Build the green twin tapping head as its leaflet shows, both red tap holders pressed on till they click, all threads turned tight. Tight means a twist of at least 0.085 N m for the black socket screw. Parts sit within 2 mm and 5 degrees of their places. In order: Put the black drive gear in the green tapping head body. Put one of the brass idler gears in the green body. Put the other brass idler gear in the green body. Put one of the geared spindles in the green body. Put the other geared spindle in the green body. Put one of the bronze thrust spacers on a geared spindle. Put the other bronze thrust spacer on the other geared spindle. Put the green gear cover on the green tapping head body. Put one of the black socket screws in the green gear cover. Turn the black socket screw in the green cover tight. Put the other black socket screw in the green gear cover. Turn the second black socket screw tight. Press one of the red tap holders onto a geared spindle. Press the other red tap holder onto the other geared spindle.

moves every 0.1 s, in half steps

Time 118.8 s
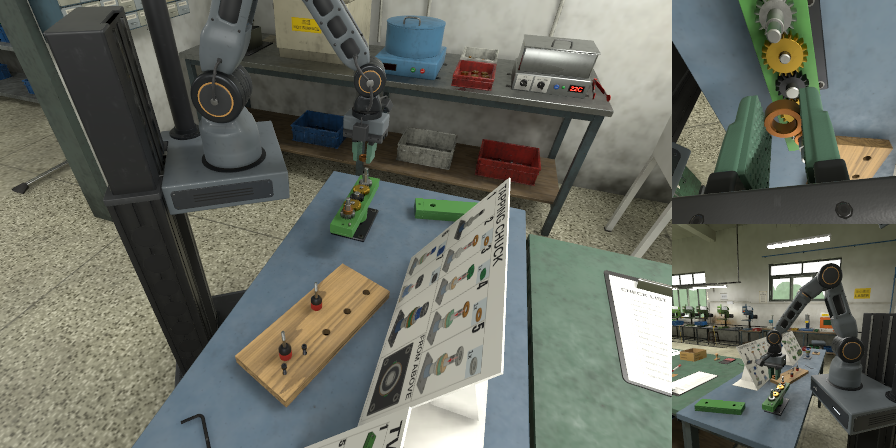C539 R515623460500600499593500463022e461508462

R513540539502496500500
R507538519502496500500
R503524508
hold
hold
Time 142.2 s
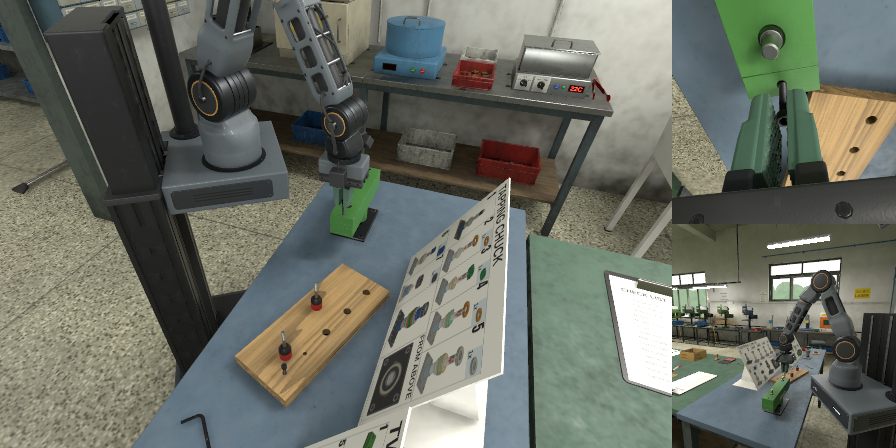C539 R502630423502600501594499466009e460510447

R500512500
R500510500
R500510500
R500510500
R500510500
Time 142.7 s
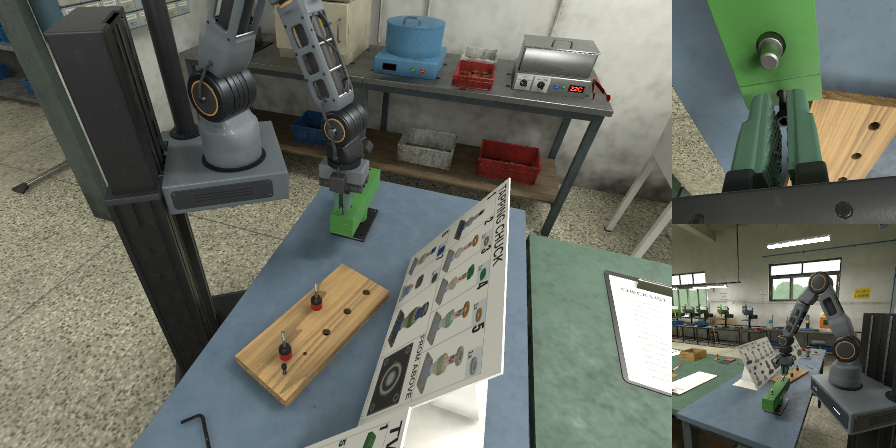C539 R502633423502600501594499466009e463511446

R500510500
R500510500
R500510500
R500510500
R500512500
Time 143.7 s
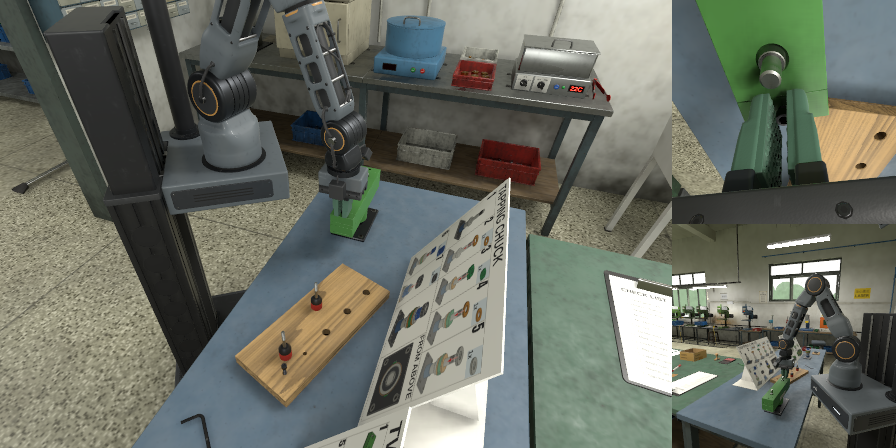C539 R502637423501600501594499466008e466513444

hold
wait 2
R502498498498548500500
R502498498498596502500
R502498498498614502500
R502498498500616500500
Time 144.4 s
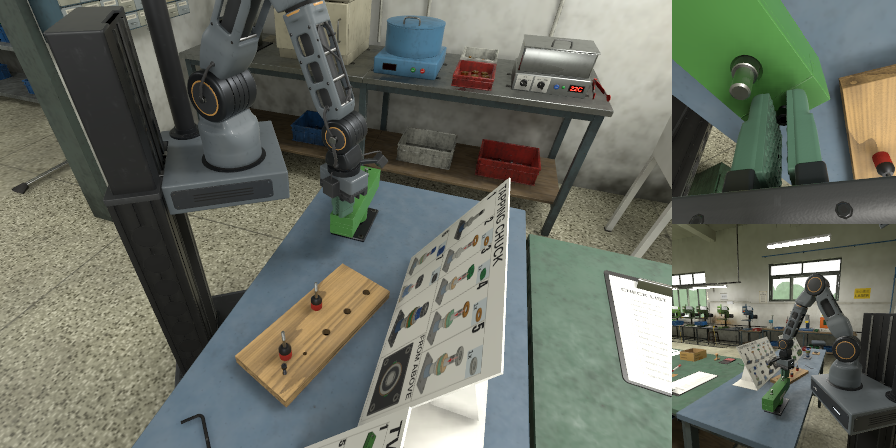C539 R502637423500600500562500422008e466513444

R504498497500616500500
R504498497500618500500
R504498497500618500500
R504496497500616498500
R504496497500616498500
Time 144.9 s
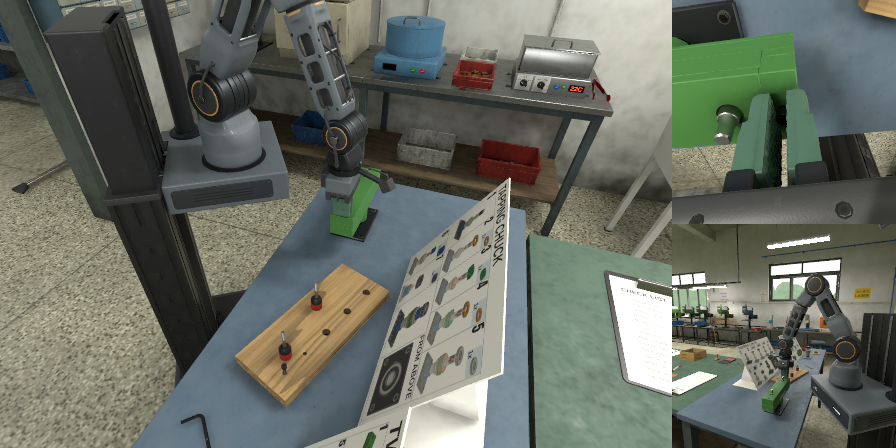C539 R502637423500600500461500408008e466513444

R504496497500616500500
R504496497500618500500
R504496497500618498500
R504496497500616498500
R502496498500616498500
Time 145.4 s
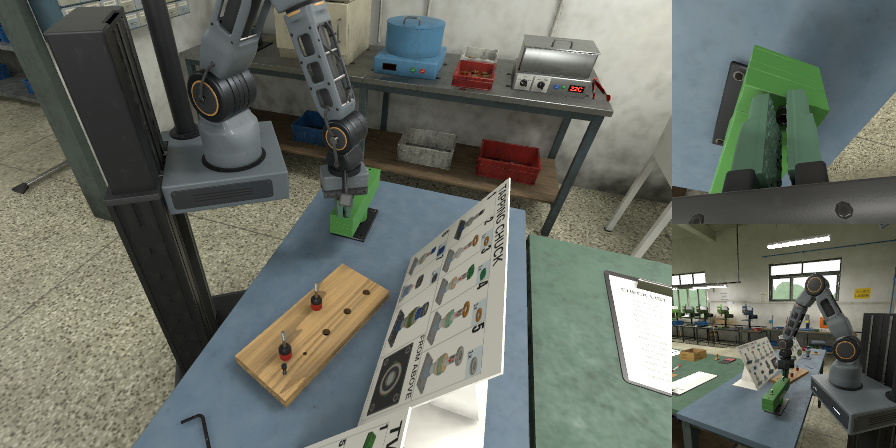C539 R502637423500600500400500490008e467513444

R502496498498618500500
R501496496500618500500
R502496498500616498500
R502496498500616498500
R502496498500616500500
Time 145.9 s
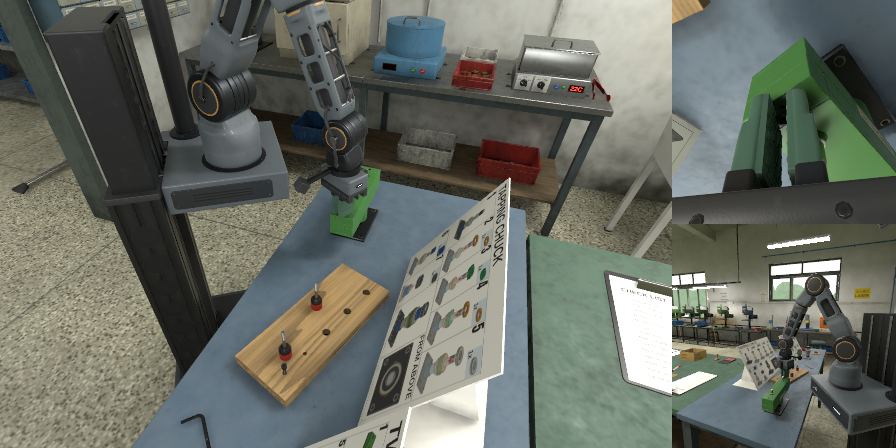C539 R502637423500600500444500583008e466513444

R502496498500616500500
R502496498500616500500
R502496498500610500500
R502496498500570500500
hold
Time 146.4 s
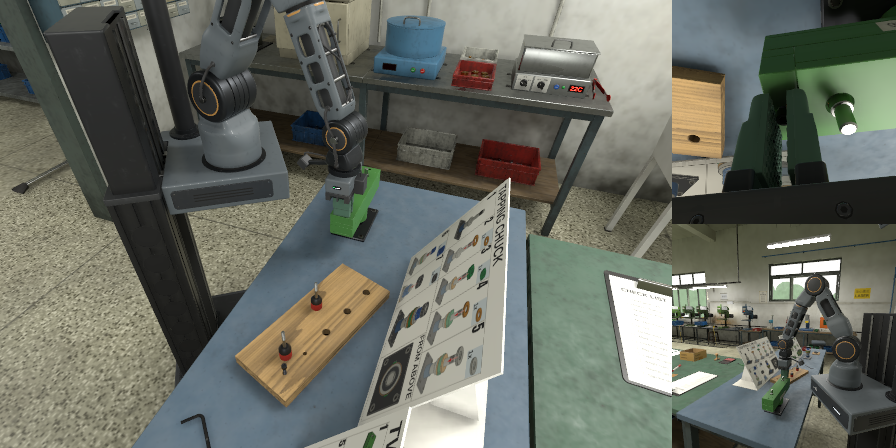C539 R502637423500600500534500594008e467513444

R502496498498504500500
hold
hold
R502500498500496500510
R502502498500484500505
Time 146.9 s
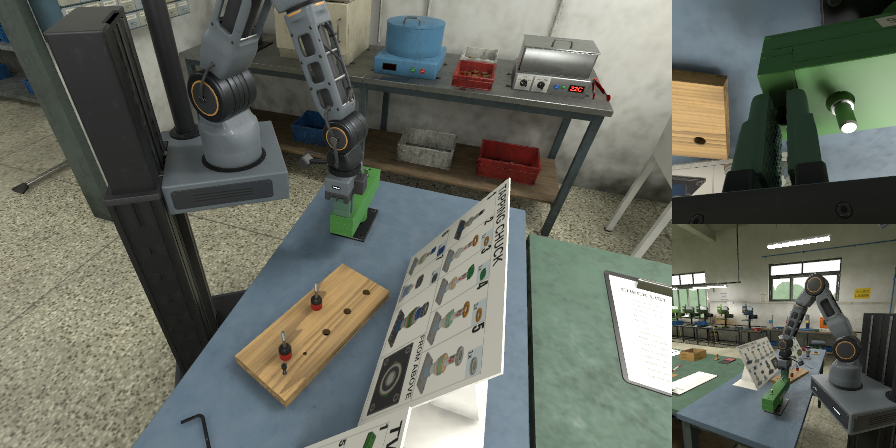C539 R502637423500600500534500594008e467513444

R502502498500444500500
R502502498500404500500
R502502498500386500500
R500500500500382500500
R498500500500382500500
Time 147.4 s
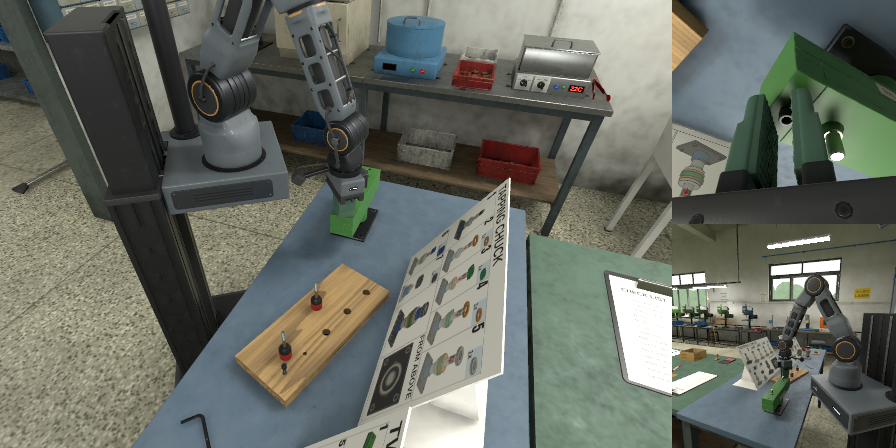C539 R502638423500600500455500589013e467514444

R500500500500382500500
R500500500500382500500
R500500500500380500500
R500500500500380500500
R500500500500382500500
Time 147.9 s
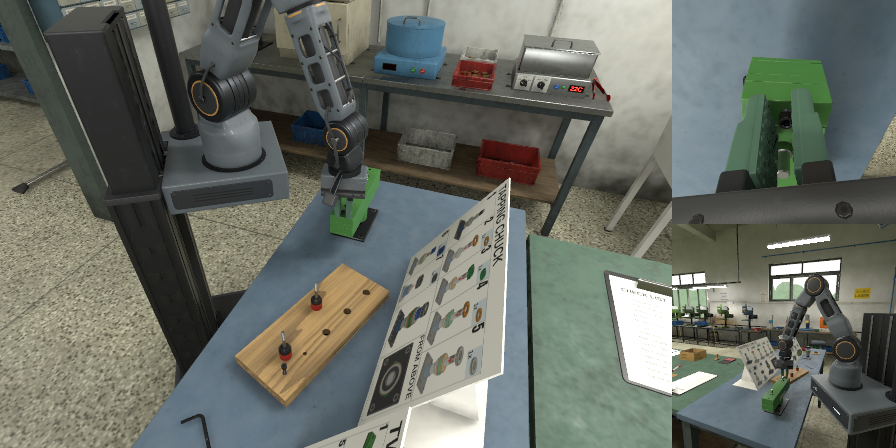C539 R502638423500600500400500500013e467514444

R500500500500382500500
R500500500500382500500
R500500500500382500500
R500500500500382500500
R500500500500382500500
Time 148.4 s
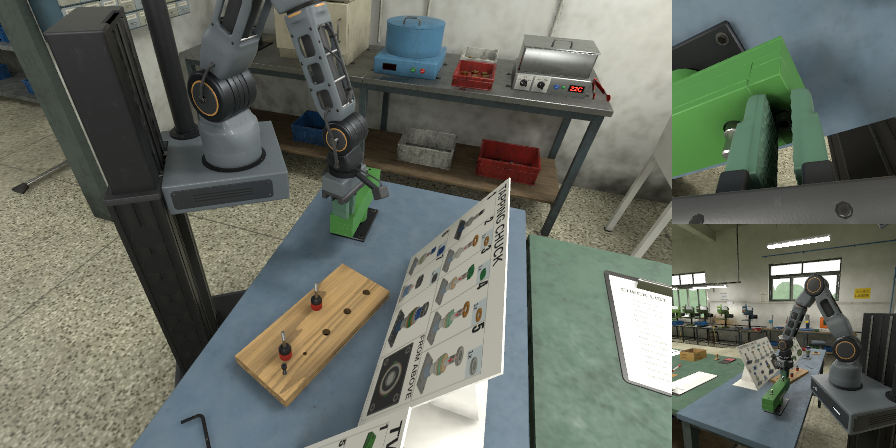C539 R502638423501600500454500411013e467514444

R500500500498382500500
R500500500498382500500
R500498500500382500500
R500498500500382500500
R500500500500386500487
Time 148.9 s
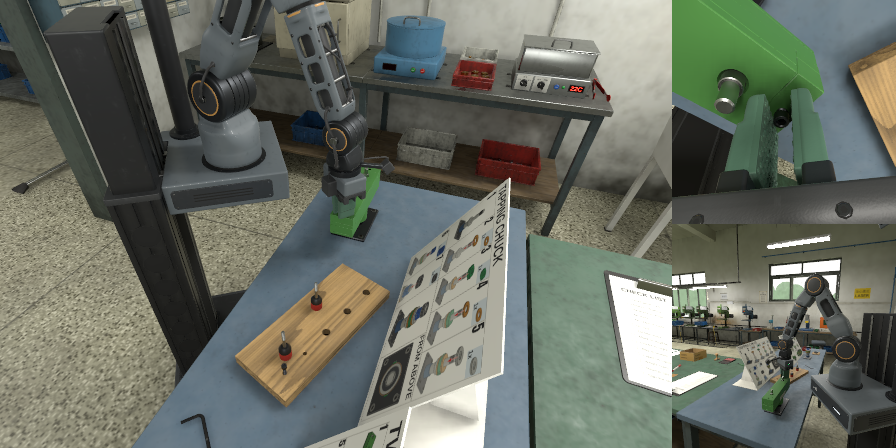C539 R502638423501600500558499419013e467514444

R500500500500408500500
R500500500500438500500
R502500500498478500500
R502500498498518500500
R502500498500562498500
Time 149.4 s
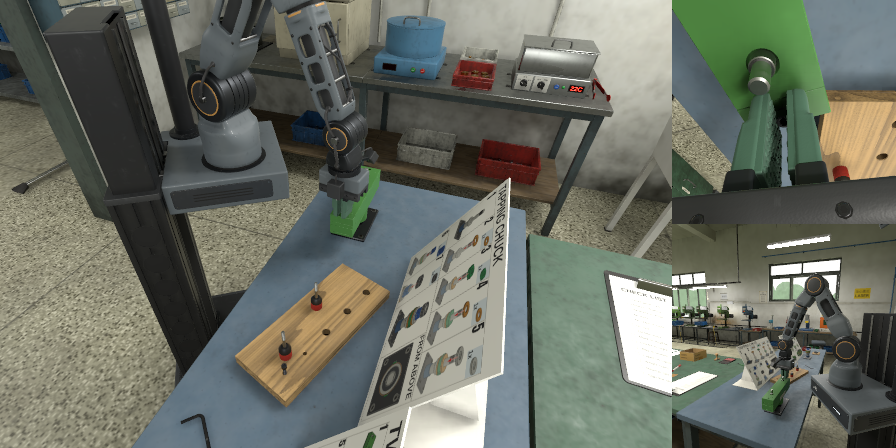C539 R502638423500600500586500449009e467514444

R502500498500596498500
R502500498500610500500
R502500498500614500500
R502500498500614500500
R504500497500612500500
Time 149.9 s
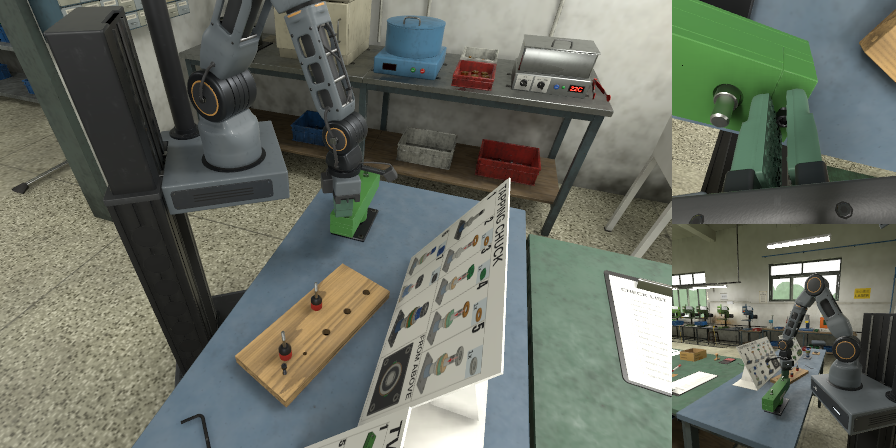C539 R502638423500600500508500400008e467514444

R504500497500612500500
R504500497500614498500
R504500497500614498500
R504500497500614498500
R502500498500614500500
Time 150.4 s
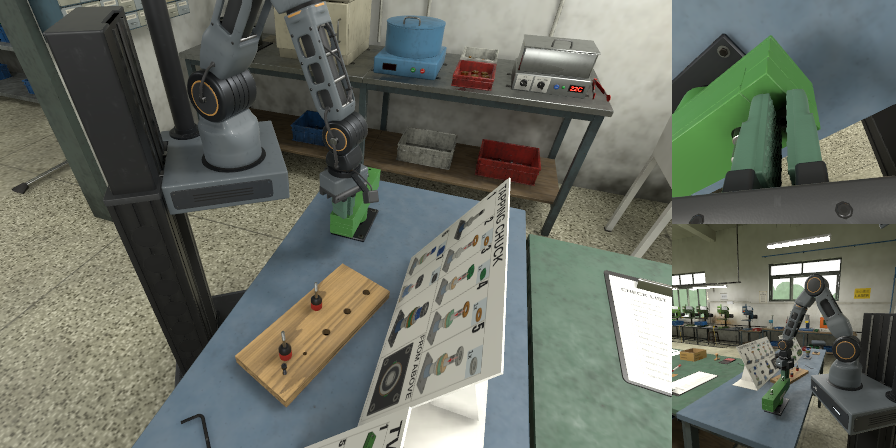C539 R502638423500600500419500441008e467514444

R502500498500612500500
R502500498500612498500
R502500498500614498500
R502498498500614500500
R502498498500612500500
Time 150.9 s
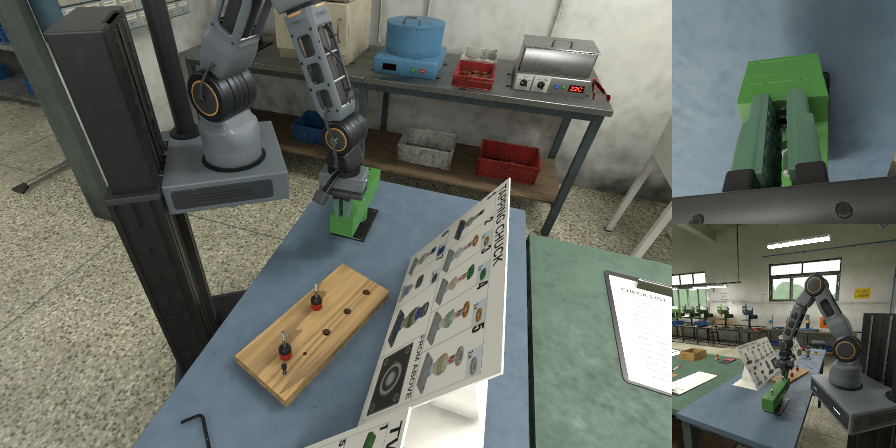C539 R502638423500600500408500539008e467514444

R502498498500612500500
R502498498500614500500
R502498498500614500500
R502498498500612500500
R502498498500612500500
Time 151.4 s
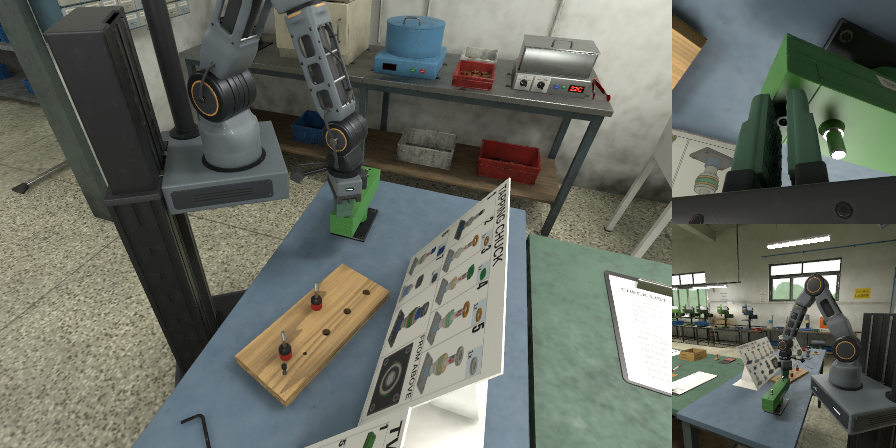C539 R502638423500600500486500599008e467514444

R502498498498606500500
R502498498498568500500
hold
hold
hold
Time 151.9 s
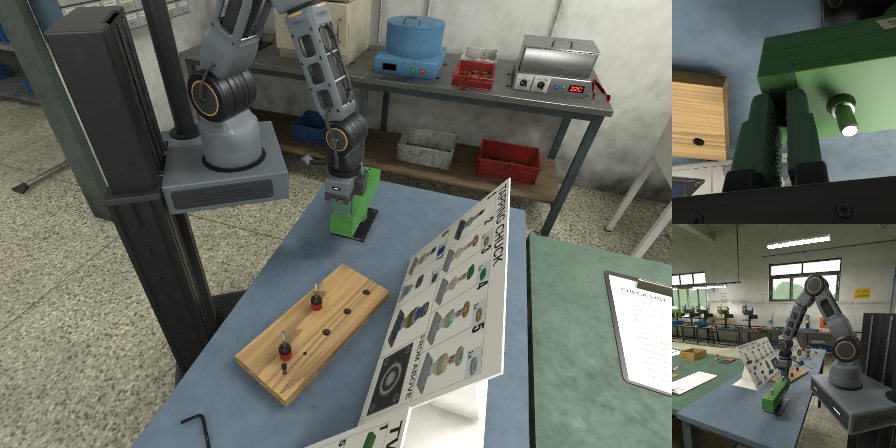C539 R502638423500600500535500594008e467514444

R502498498500498498510
R502498498500486498505
R502498498500446500500
R502498498500406500500
R500500500500386500500
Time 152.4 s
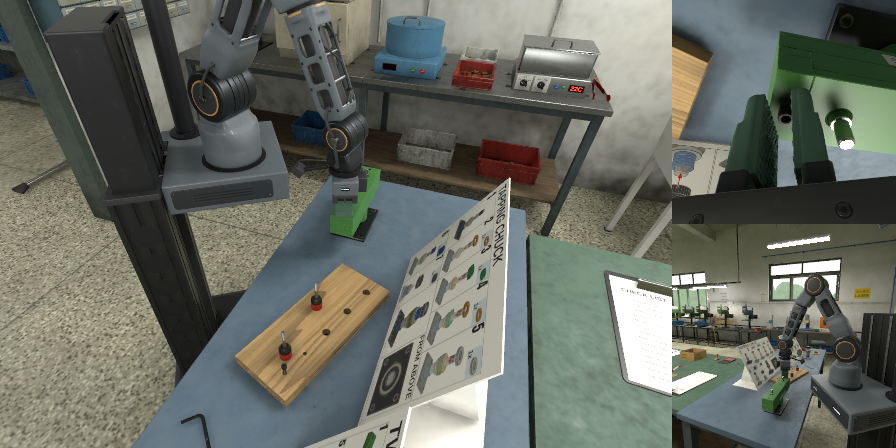C539 R502638423500600500487500599013e467514444

R500500500498382500500
R500500500498382500500
R500500500500382500500
R500500500500382500500
R500500500500382500500
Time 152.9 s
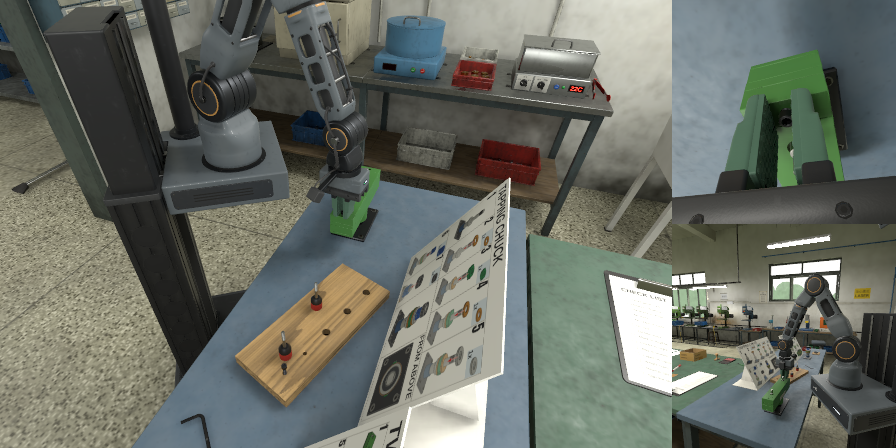C539 R502638423500600499406501533013e467514444

R500500500500380500500
R500500500500380500500
R500500500500382500500
R500500500500382500500
R500500500500382500500
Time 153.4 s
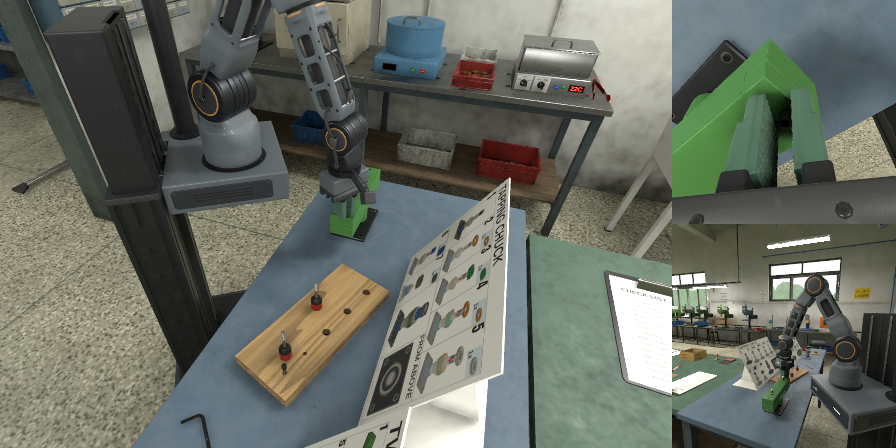C539 R502638423501600500428501431013e467514444

R500500500498382500500
R500500500498382500500
R500500500500382500500
R500500500500382502500
R500500500498382500500
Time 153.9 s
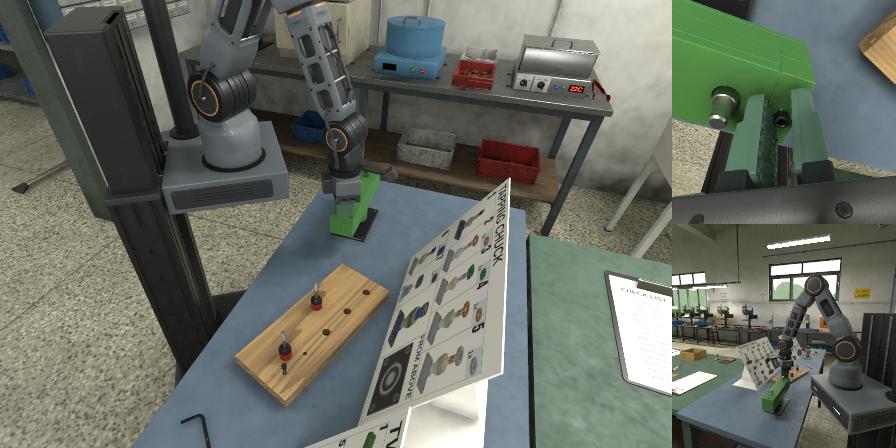C539 R502638423500600500529500404013e467514444

R500500500500382500500
R500498500500386500487
R500500500500408500500
R500500500500438500500
R500500500500480500500
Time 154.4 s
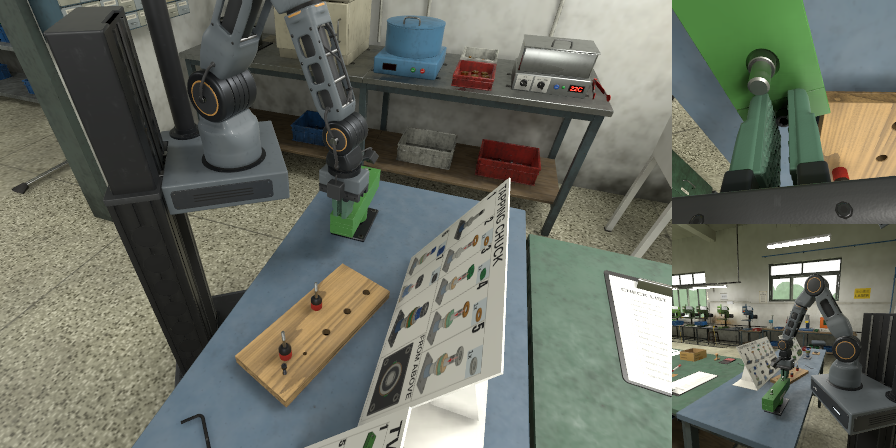C539 R502638423500600500589500455009e467514444

R502500498498518498500
R502500498498562500500
R502500498500596500500
R502500498500610498500
R502500498500612498500
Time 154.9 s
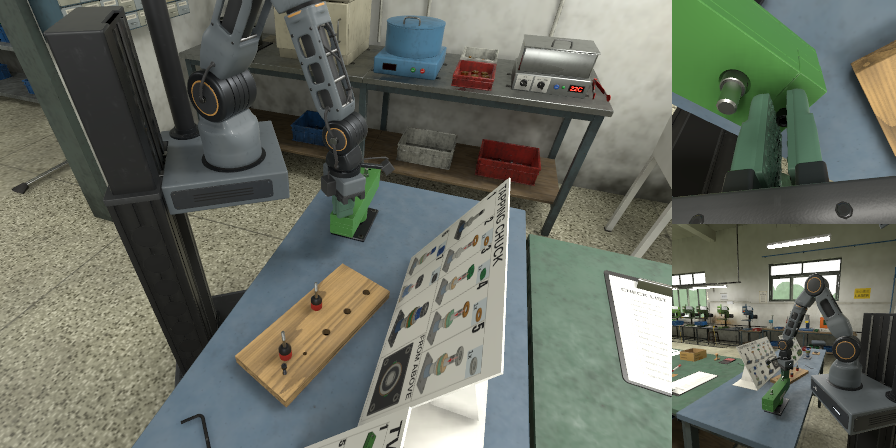C539 R502638423500600500538499408009e467514444

R502500498500612500500
R502498498500614500500
R502498498500614500500
R502498498500612498500
R502498498500612498500
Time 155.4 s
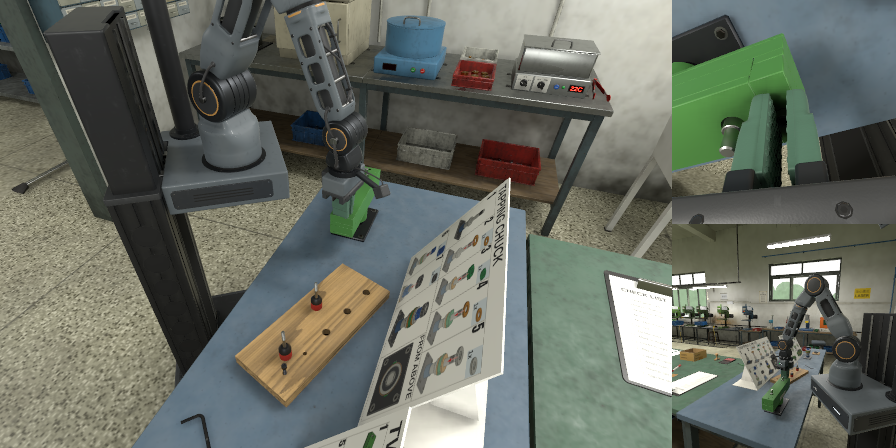C539 R502638423500600500441500419008e467514444

R502498498500614500500
R502498498500614500500
R502498498500612498500
R502498498500612498500
R502498498500614500500
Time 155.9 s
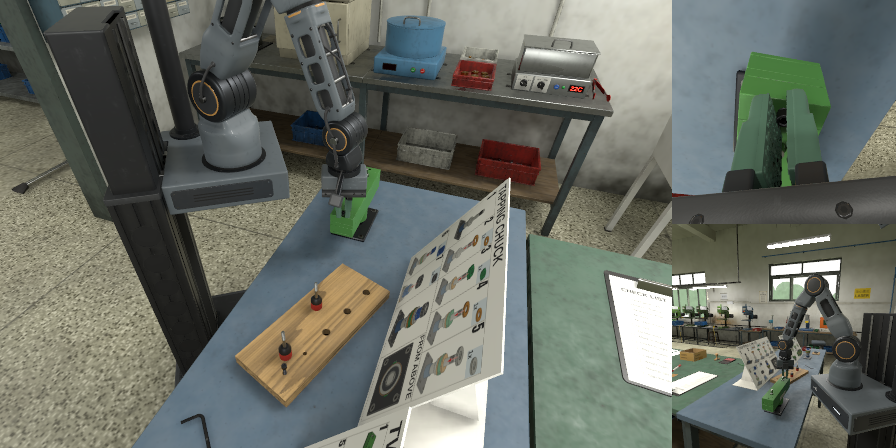C539 R502638423500600500400500498008e467514444

R502498498500614500500
R502498498500614500500
R502498498500612498500
R502498498500612500500
R502498498500612500500
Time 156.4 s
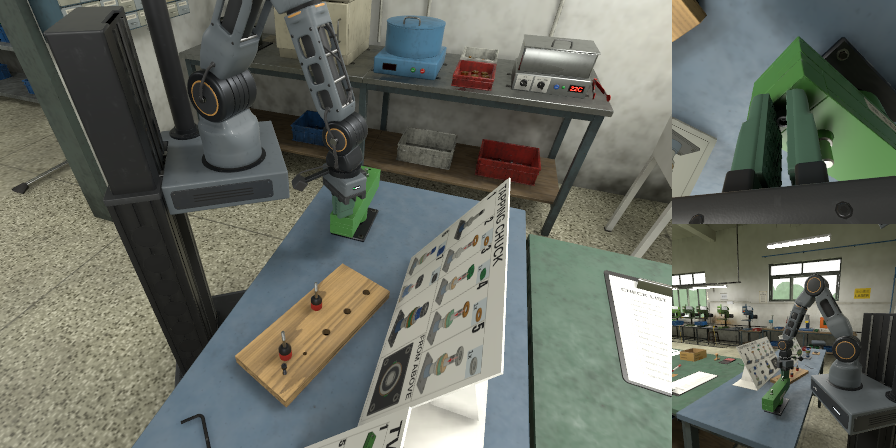C539 R502638423500600500456500590008e467514444

R502498498498612500500
R502498498498614500500
R502498498500606498500
R502498498500566498500
R502498498500524500500
